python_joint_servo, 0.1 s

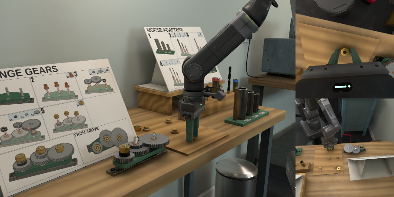R joints -5 33 102 0 45 18, 479 -26 16, 0 0 -100, 21 98 0, 38. Torso joints 391. Camera 374 917 365, 25 -94 -23, -97 -26 0
arm.servo_j([-0.095, 0.582, 1.772, -0.001, 0.791, 0.313])
arm.gripper.move(0.038)
torso.move(0.391)

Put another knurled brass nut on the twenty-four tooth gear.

arm.servo_j([-0.096, 0.583, 1.769, -0.002, 0.795, 0.314])
arm.gripper.move(0.014)
